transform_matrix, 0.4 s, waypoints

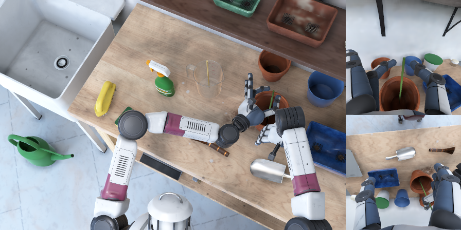R 574 -148 1217, 0 0 -100, 0 100 0, 126, tips 0 -75 145, 23 74 147, 0 74 147, -23 74 147. L 750 -40 1174, 95 -28 -14, -29 -96 0, 30, tips 0 24 145, 23 -99 133, 0 -23 147, -23 -103 129. Camera 43 -209 2716, 29 27 -92, 47 -87 -10
right matrix: -1.000 0.000 0.000 0.574 0.000 1.000 0.000 -0.148 0.000 0.000 -1.000 1.217; gripper: 0.126; thumb: 0.000 -0.075 0.145; index: 0.023 0.074 0.147; middle: 0.000 0.074 0.147; ring: -0.023 0.074 0.147
left matrix: 0.135 -0.287 0.948 0.750 -0.038 -0.958 -0.284 -0.040 0.990 0.002 -0.140 1.174; gripper: 0.030; thumb: 0.000 0.024 0.145; index: 0.023 -0.099 0.133; middle: 0.000 -0.023 0.147; ring: -0.023 -0.103 0.129

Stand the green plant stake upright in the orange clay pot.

right matrix: -1.000 0.000 0.000 0.573 0.000 1.000 0.000 -0.148 0.000 0.000 -1.000 1.217
left matrix: 0.135 -0.287 0.949 0.722 -0.038 -0.958 -0.284 -0.026 0.990 0.002 -0.140 1.180; gripper: 0.061; thumb: 0.000 0.040 0.145; index: 0.023 -0.102 0.129; middle: 0.000 -0.038 0.147; ring: -0.023 -0.103 0.130
